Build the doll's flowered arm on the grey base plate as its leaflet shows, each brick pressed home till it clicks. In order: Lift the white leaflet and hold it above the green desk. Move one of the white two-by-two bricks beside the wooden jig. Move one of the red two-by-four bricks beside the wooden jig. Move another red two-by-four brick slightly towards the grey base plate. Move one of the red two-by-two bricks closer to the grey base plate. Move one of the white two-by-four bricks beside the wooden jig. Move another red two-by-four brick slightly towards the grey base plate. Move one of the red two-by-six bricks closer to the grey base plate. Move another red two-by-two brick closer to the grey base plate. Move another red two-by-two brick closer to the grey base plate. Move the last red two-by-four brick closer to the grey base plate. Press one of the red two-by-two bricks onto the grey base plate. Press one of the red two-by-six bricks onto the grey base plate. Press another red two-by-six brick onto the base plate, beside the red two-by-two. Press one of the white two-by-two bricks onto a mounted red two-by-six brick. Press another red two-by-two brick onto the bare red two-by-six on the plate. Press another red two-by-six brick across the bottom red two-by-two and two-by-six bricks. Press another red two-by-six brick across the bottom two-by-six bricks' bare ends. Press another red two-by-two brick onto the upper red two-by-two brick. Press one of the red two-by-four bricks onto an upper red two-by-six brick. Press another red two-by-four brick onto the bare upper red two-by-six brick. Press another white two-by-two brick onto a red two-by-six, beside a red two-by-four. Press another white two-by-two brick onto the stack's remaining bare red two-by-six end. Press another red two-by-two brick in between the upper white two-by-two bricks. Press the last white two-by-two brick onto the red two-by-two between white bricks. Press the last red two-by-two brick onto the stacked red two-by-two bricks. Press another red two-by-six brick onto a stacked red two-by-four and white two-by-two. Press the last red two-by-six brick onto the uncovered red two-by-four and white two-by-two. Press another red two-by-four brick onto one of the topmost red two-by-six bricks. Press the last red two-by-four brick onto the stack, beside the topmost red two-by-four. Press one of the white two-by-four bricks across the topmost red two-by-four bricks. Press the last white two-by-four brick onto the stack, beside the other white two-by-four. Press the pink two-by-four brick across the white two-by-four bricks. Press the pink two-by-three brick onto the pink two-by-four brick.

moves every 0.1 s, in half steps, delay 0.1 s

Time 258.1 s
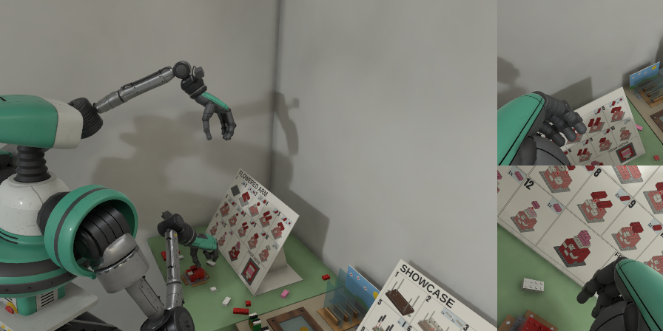C522 R473704526509599505586489549026t515519624i514575626m506544574r490540566l479539559e459683430 L481595537505593465409490460045t515483624i521423625m504423625r487423622l472420609e380584533

R500498500
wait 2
R498512499
R498524499
R501530498
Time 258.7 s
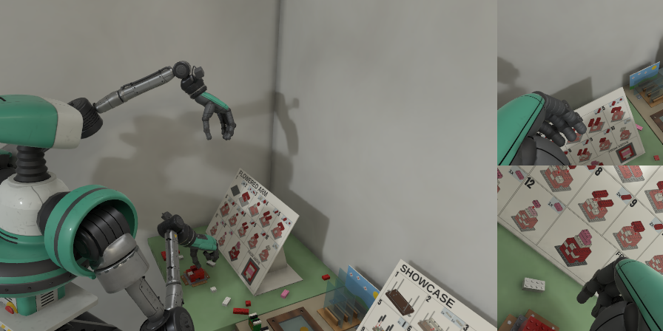C522 R473707526509599505586489549026t515519624i514575626m506544574r490540566l479539559e459683429 L481595537505593465409490460045t515483624i521423625m504423625r487423622l472420609e380584533

R501528498
R501526498
R504534498
R505534499t502500501
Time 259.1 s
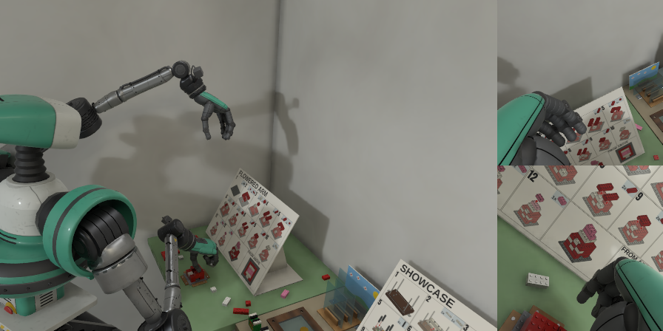C522 R473709526509599506586489550025t514519623i514575626m506544574r490540566l479539559e458683429 L480594537506594465409491460045t515483624i521423625m504423625r487423622l472420609e380584533

R505530499
R503512499t502499502e505498496
R501494503e508498502
R503492511
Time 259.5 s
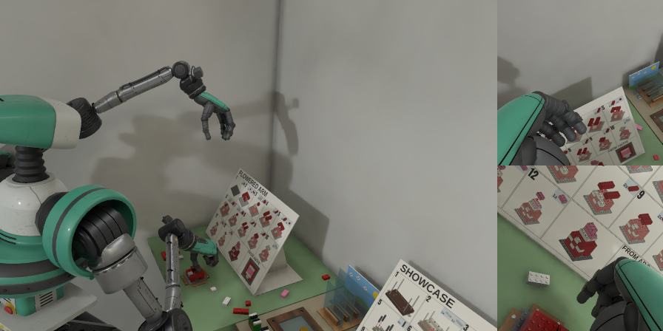C522 R473708526508600505586491550025t515519625i514575626m506544574r490540566l479539559e459683429 L481595537505593465409490460045t515483624i521423625m504423625r487423622l472420609e380584533

R505498519
R504516512
R505532503t500501499
R504534498
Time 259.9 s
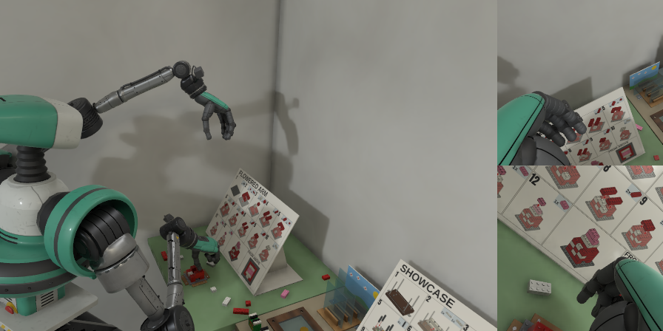C522 R474709529509599506586489549029t514516625i514575626m506544574r490540566l479539559e459683431 L480594537505594465409490460045t515483624i521423625m504423625r487423622l472420609e380584533

R504528498
R503508499t501503500
R502490501
R497488493
